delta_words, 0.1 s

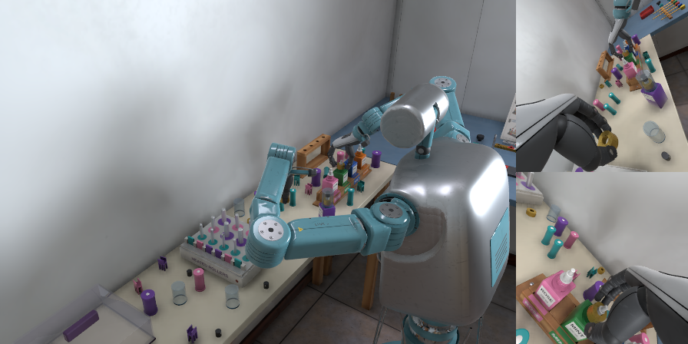R 287 864 1521, 0 100 1, -86 0 51, 36, tips 15 21 124, 24 72 125, 7 73 125. L 63 792 1204, 0 100 0, 0 0 -100, 19, tips 15 -29 124, 23 -63 125, 6 -63 125. Base. Camera 1784, -1 50 86, 100 2 0

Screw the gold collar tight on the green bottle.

R away 1 tipnear 1 ccw 23 close 1t500500500i500500500m500500499 L left 1 close 15t501479493i498512496m500511495 B500500500
